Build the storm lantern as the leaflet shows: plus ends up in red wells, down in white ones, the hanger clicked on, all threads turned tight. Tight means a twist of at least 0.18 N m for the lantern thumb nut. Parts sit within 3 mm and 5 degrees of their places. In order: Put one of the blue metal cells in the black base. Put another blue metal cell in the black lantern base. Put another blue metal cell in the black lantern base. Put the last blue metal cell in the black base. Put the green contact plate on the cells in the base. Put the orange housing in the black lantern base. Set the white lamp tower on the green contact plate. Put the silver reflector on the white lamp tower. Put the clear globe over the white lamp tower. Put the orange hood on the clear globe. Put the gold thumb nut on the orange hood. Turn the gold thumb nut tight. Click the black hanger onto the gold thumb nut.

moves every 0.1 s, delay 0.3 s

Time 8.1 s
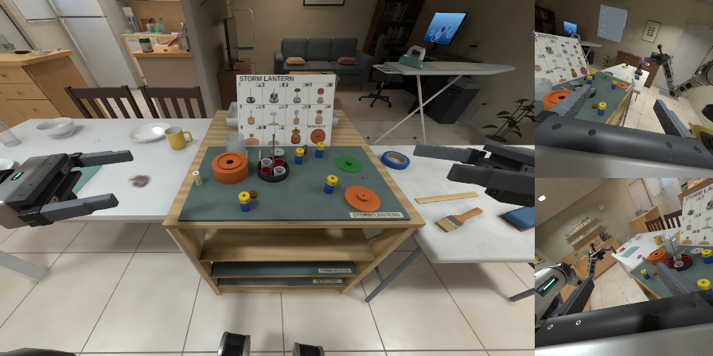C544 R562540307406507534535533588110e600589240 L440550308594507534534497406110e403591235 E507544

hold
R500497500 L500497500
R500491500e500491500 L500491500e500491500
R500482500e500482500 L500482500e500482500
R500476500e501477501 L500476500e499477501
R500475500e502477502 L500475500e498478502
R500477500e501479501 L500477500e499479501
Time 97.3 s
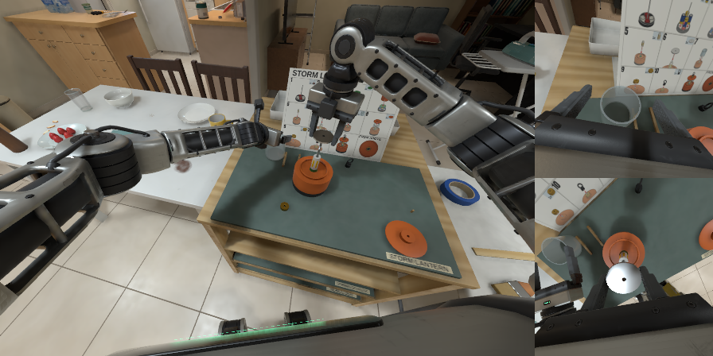C551 R539579351501600501581500441054e590546306 L508602390540553574588500452107e437550301 E494551

R500515500e504499498
R500521500e503504497
R500523500e501508497
R500521500e501508497
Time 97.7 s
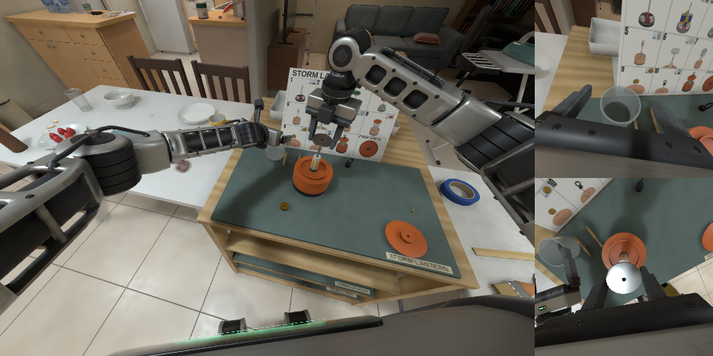C551 R539583351500600501581500441054e592545305 L508602390541553574588500452107e437550301 E494551

R500516500
R501510500
R500505500
R500502500
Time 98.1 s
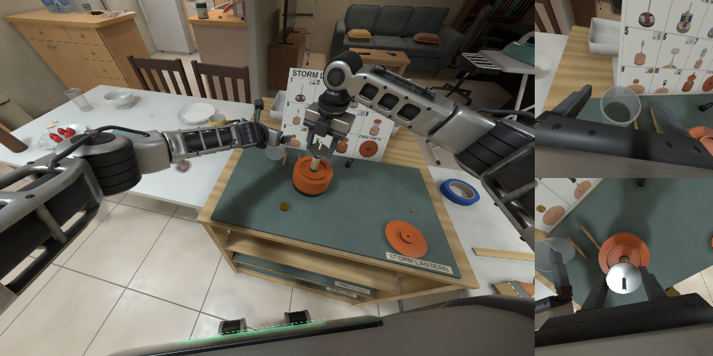C551 R539593351500600500581500441054e592548304 L508602390541553574588500452107e437550301 E494551

hold
hold
R500501500500500500518 L501507502
R500500500 L502514504
L503518504
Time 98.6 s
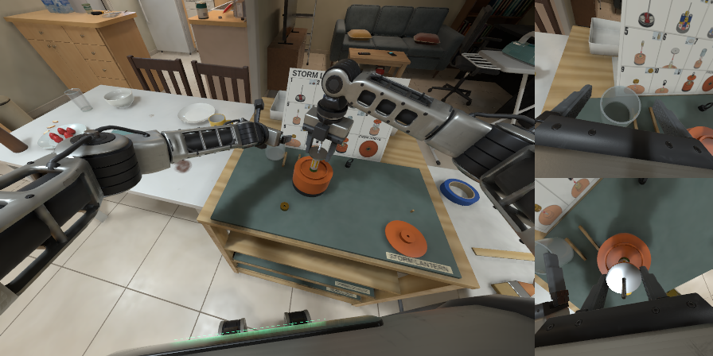C551 R539594351500600501581500441054e592549304 L508602390541553574588500452107e437550301 E494551

R500498500 L502519504
R500490500 L502517503
R501482500 L501513502
R504480501500500499500 L501507501
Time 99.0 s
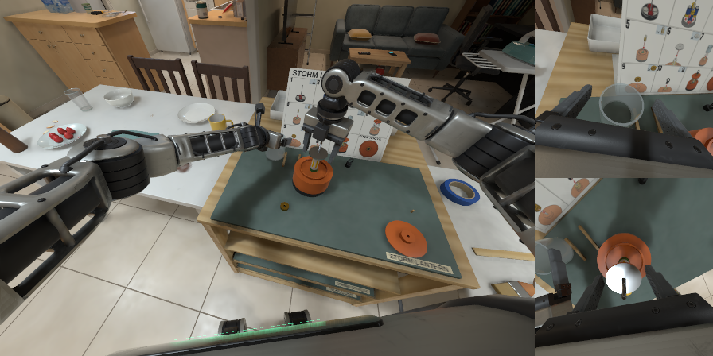C551 R539594351500600501581500441072e592549304 L509608391541553574588500452107e442554300 E494551

R508483503501501498500 L500504501500500500460
R520491509504502495500 L500502501500500500460
R532498512507503493500 L500500500500500500460
R537505505509504491500 L500500500500500500490
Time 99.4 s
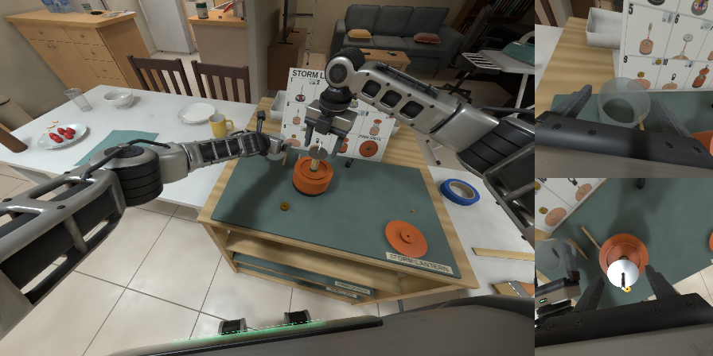C551 R540587352501600501581500441072e593545304 L510613392541553574588500452107e445556300 E494551

R538511495510505489500 L500500500500500500490
R539516484511506488500 L500500500500500500490
R538519474511506487500 L500498500
R536521467511506487500 L501491499
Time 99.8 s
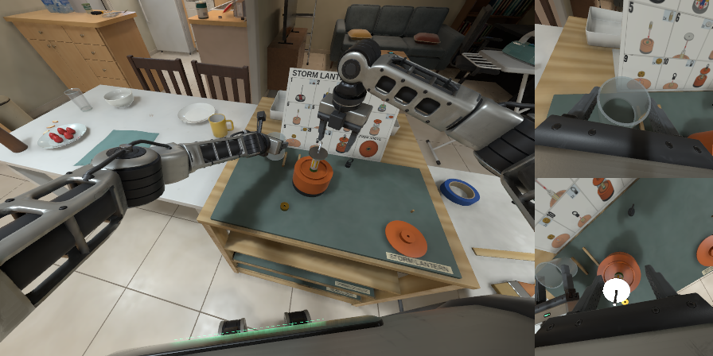C551 R554587354513598512577497437072e601545299 L509613392541553574588500452079e445556299 E494551

R533521463511506487490 L502482497
R531521460511506488500 L507473490
R530521459511506488500 L513467481
R529521459511506488500 L518461476
